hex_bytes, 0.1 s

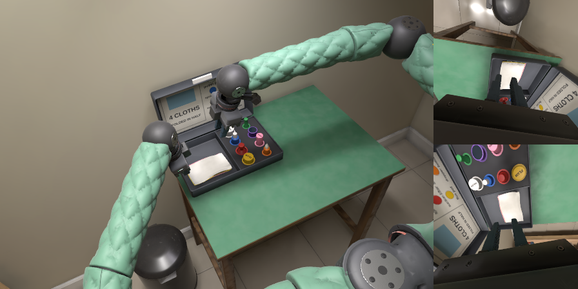R -56 764 766, -23 97 12, 41 21 -89, 26. L -176 823 669, 12 95 28, -41 -21 89, 20. Camera 959, -7 73 68, 100 9 0

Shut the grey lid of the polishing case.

8067767378118487FCC4387B8037CE800800800D1E
